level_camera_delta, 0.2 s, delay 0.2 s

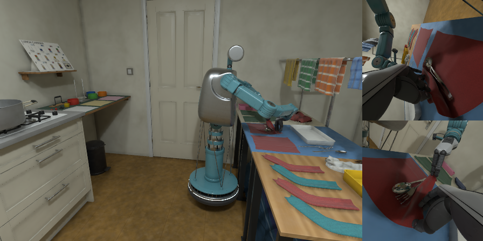R 768 523 1467, 0 100 0, 2 0 100, 35, tips 15 22 124, 21 71 126, 4 72 125. L 739 474 1614, 49 87 -9, 12 3 99, 0, tips 14 -39 125, 23 -48 125, 5 -49 125. Base. Camera 1322, 0 29 96, 100 0 0

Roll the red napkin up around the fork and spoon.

R500505500500500500495t501504500i500495500m500496500 Lt503479492i496513495m500506497
